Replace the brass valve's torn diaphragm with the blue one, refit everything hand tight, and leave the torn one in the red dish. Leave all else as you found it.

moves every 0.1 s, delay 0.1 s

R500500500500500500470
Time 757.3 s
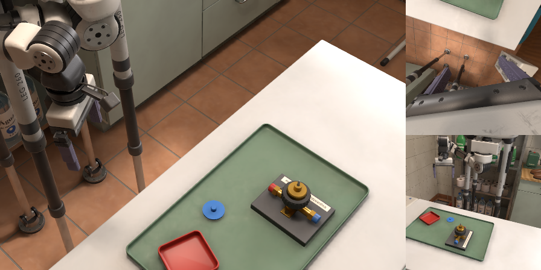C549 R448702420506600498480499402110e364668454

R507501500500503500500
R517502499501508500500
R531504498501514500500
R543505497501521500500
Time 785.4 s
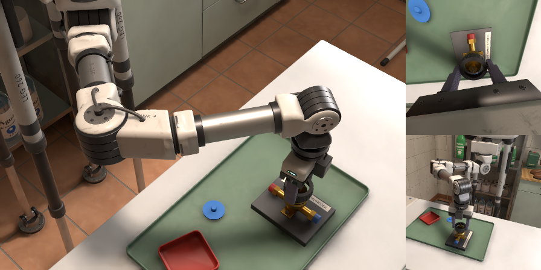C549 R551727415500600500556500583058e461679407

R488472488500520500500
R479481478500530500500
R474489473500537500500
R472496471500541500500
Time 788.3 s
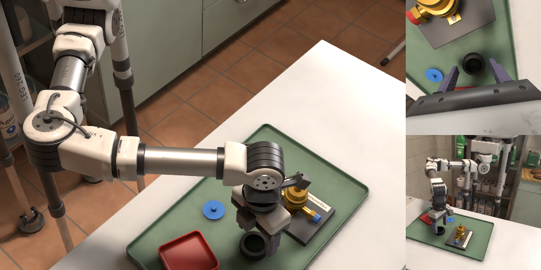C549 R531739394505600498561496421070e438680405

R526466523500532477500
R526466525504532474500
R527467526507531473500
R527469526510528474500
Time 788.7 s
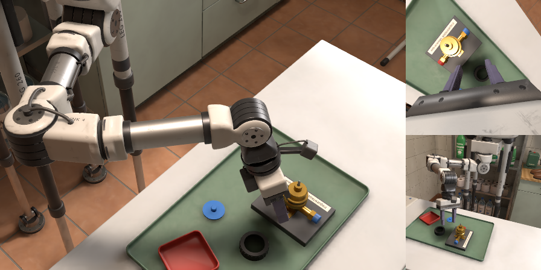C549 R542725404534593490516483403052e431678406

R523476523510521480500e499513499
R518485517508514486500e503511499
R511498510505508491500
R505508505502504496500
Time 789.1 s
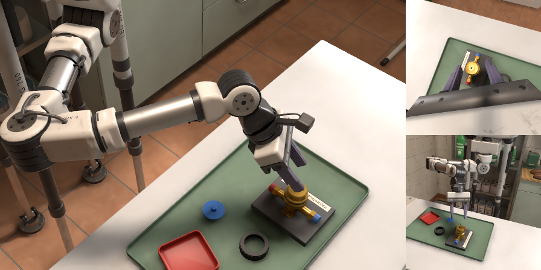C549 R551714414557581486481497402052e430682406

hold
R500503501
hold
hold
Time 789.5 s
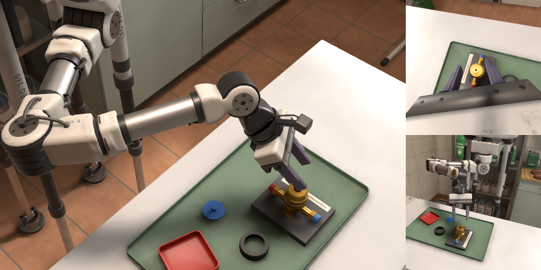C549 R553716415559579486477500403052e430684406

R500508499500500500468
R499514499
R499515500
R500511500
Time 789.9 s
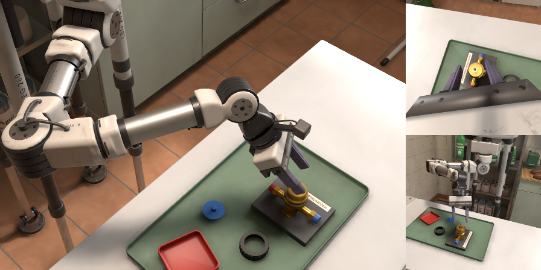C549 R552720415559579486477500403052e429686406

R500506500
R500503500
hold
hold
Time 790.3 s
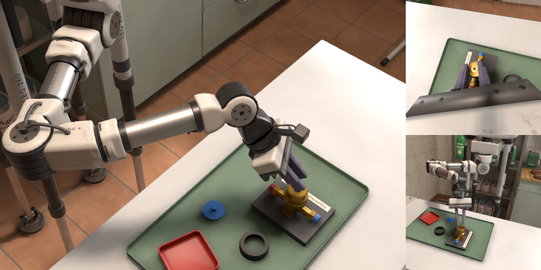C549 R552722415559579486477500403020e429688406

R500500500500500500480
hold
hold
hold
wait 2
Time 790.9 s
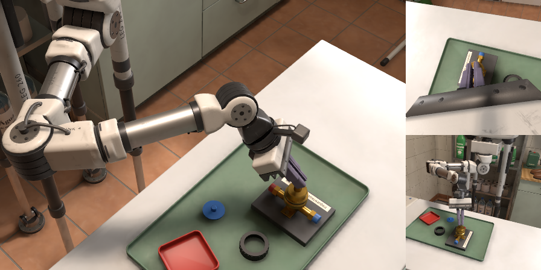C549 R552722415559579486477500403004e429688406

hold
hold
R500491500
R500483500
R501482503
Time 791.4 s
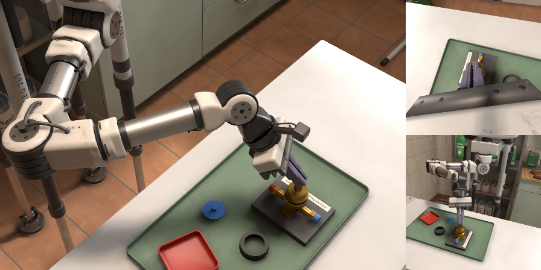C549 R552720415559579486477500403004e429687406

R503488508500499500500
R508498517500498500500
R513507527500497500500
R516515536500496500500
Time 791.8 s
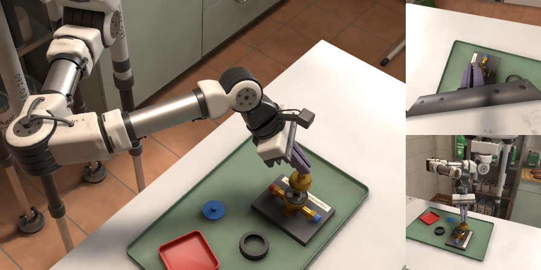C549 R555717420560579487479500402004e432684405

R517521541500495499500
R517525540500494499500
R516528537500494500500
R512529527500496500500
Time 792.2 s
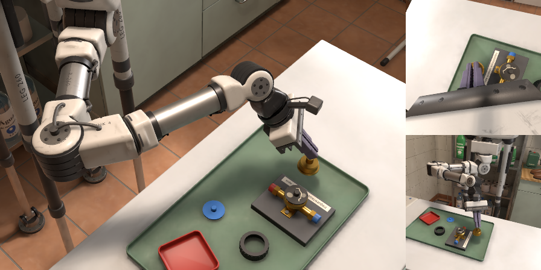C549 R562726437561579492486500401004e442687405

R506528516500498500500
R502521507
R500513502500499500500
R500506500
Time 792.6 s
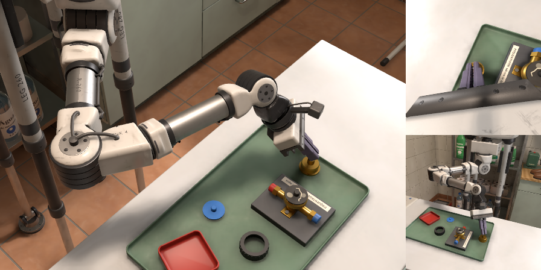C549 R564737443561579493489500401004e448693405

R500502500500500500518
R500501500
hold
hold
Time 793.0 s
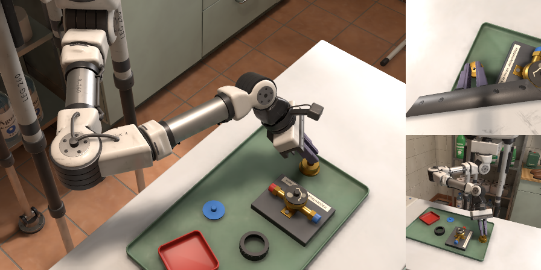C549 R564738443561579493490500401019e448694405

hold
hold
R500492500
R499484499
R497481493500501500500
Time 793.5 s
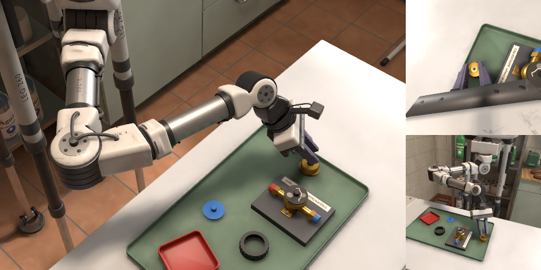C549 R564736443561579493490500401022e448694405

R493481484500502500530
R488480472500504500500
R484479463501505501500
R483480459501505501500
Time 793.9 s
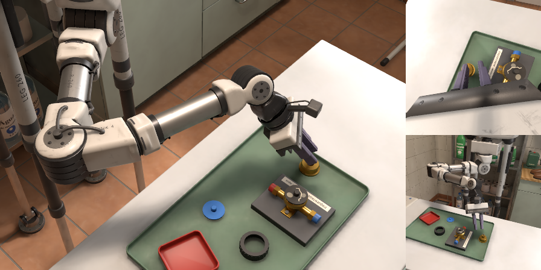C549 R560727434561579491485500401024e443689405

R483483459500506500500
R484490464500505500500
R487496471500503500500
R493505484500502500500
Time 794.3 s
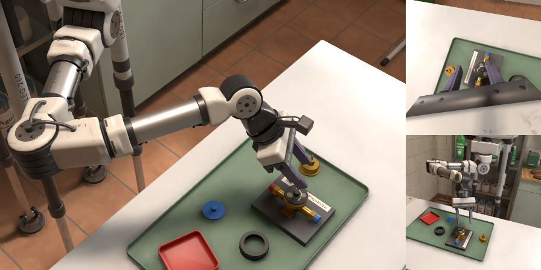C549 R553721418559580487478501402052e432687405

R498511493
R500509499
hold
hold
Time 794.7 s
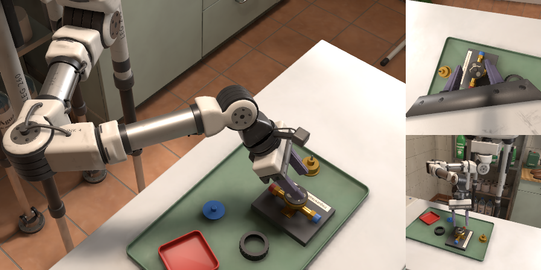C549 R552724415559579486477501403052e429689406

hold
R499508499500500500474
R499514499
R500515499
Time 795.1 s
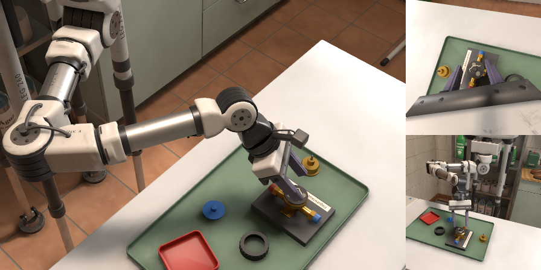C549 R552726415559580486477500403051e429689406

R500511500
R500507500
hold
hold
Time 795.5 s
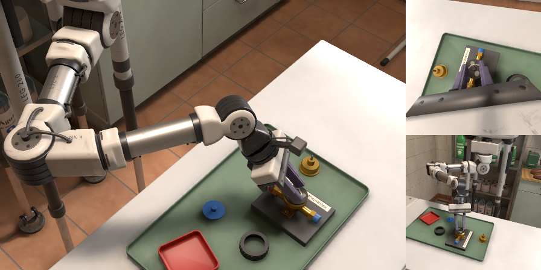C549 R552730415559579486477500403026e428692406

R500500500500500500481
hold
hold
hold
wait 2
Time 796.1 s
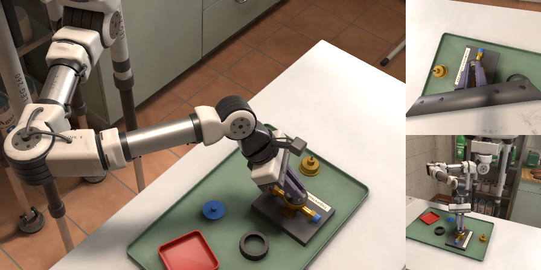C549 R552731415559579486477500403010e428692406

R500500500500500500496
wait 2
R500490500
R497481499500501500500
R487478493500503501500
R475479486500506500500
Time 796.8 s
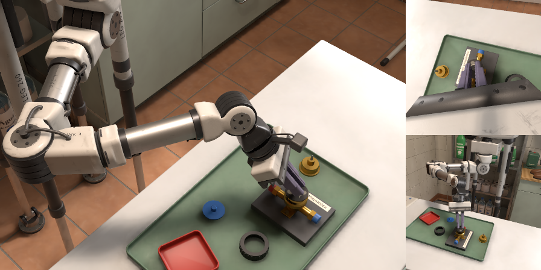C549 R552727414559579486477500403010e428690406

R464484480500508500500
R457490477500509500500
R453495474500510500500
R452498474500511500500
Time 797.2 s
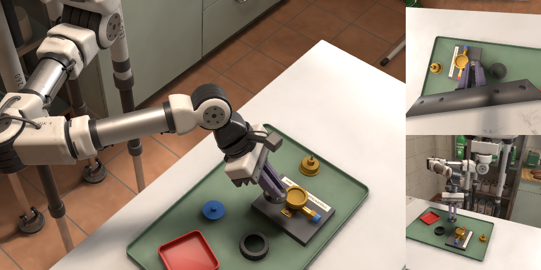C549 R538720406557579479466500406010e415687409

R452501474500512501500
R453504474500512501500
R454509475500511500500
R455514476500511500500
